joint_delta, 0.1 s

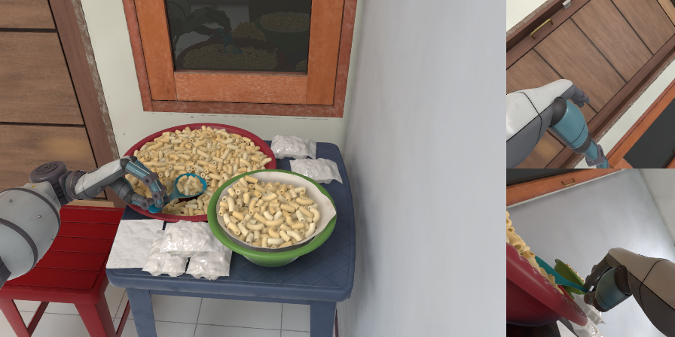R joints 27 8 -2 80 -91 -103 79, 523 -525 730, -33 -84 -42, 13 -48 87, 0, tips 21 45 153, 33 66 154, 8 66 155. L joints 17 32 -24 111 69 11 33, 637 102 896, 51 -86 -2, -83 -48 -28, 119, tips 21 13 152, 30 -130 154, 6 -130 154. Torso joints 482. Camera -153 -801 1351, 79 8 -61, 9 -100 -2

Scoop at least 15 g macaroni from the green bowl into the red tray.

R500500500499500500500500t501524491i498490496m499487493
